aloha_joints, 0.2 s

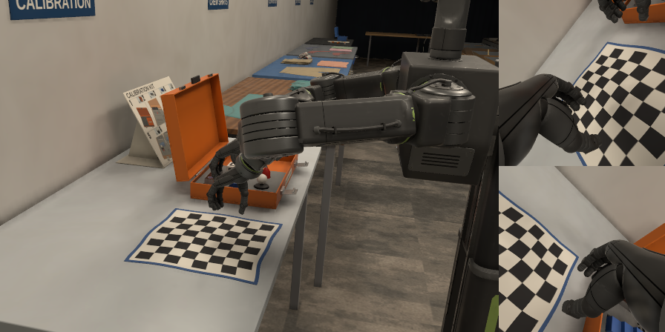R joints 73 41 -89 107 38 -73 78, 548 -125 928, 0 0 -100, 100 -5 0, 46, tips 13 10 105, 18 68 105, 3 69 105, -10 69 102, -23 70 92. L joints 90 35 -113 117 40 -61 85, 486 56 926, 0 0 -100, -96 28 0, 46, tips 13 -10 104, 18 -69 105, 4 -68 105, -11 -69 102, -23 -70 92. Torso joints 760. Base. Camera 206 1101 1402, 21 -92 -32, -97 -23 4
[1.574, 0.606, -1.967, 2.041, 0.695, -1.060, 1.486, 0.57, 0.013, -0.010, 0.104, 0.018, -0.069, 0.105, 0.004, -0.068, 0.105, -0.011, -0.069, 0.102, -0.023, -0.070, 0.092, 1.267, 0.711, -1.558, 1.872, 0.659, -1.275, 1.353, 0.57, 0.013, 0.010, 0.105, 0.018, 0.068, 0.105, 0.003, 0.069, 0.105, -0.010, 0.069, 0.102, -0.023, 0.070, 0.092, 0.760, 0.000, 0.000, 0.000]

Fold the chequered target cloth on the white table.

[1.575, 0.644, -1.963, 1.984, 0.720, -1.043, 1.472, 0.57, 0.013, -0.010, 0.104, 0.018, -0.069, 0.105, 0.004, -0.069, 0.105, -0.011, -0.069, 0.102, -0.024, -0.071, 0.092, 1.267, 0.710, -1.558, 1.871, 0.659, -1.275, 1.353, 0.57, 0.012, 0.010, 0.105, 0.018, 0.069, 0.105, 0.003, 0.068, 0.105, -0.010, 0.069, 0.102, -0.023, 0.070, 0.092, 0.760, 0.000, 0.000, 0.000]
